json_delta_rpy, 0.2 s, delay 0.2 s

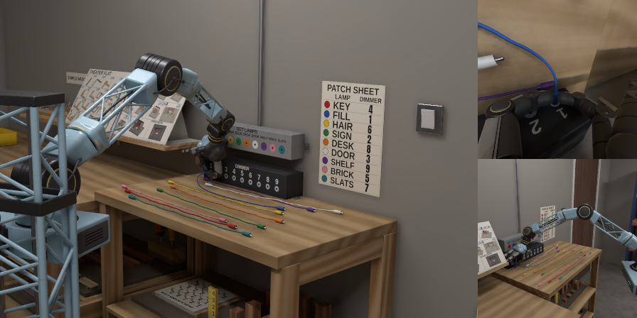R 1006 -27 33, 38 37 -84, 37 78 51, 4, tips 0 -18 158, 30 125 156, 0 9 160, -30 123 158. Base. Camera -1297 -1090 573, 91 37 -19, 38 -93 1

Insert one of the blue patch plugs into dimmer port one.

{"arm": {"position": {"x": -1.1, "y": 0.9, "z": -0.7}, "grip": 0.04, "middle": {"middle_x": 0.0, "middle_y": 1.0, "middle_z": 0.0}, "ring": {"ring_x": 0.0, "ring_y": -1.8, "ring_z": 1.1}}}
